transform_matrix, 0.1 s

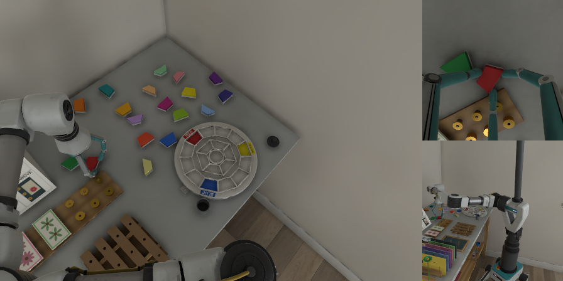R 378 -625 20, 1 0 -100, -86 50 -1, 40, tips 0 -29 200, 22 13 200, -21 13 200. Base. Camera 178 -226 818, -20 -42 -88, -95 30 7
matrix: -0.504 -0.864 0.005 0.378 -0.864 0.504 -0.001 -0.625 -0.001 -0.005 -1.000 0.020; gripper: 0.040; thumb: 0.000 -0.029 0.200; index: 0.022 0.013 0.200; middle: -0.021 0.013 0.200
base: 0.000 0.000 0.000

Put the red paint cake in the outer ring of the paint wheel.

matrix: -0.496 -0.868 -0.004 0.378 -0.868 0.496 -0.002 -0.626 0.004 0.003 -1.000 0.028; gripper: 0.025; thumb: 0.000 -0.020 0.198; index: 0.018 0.007 0.198; middle: -0.018 0.006 0.198
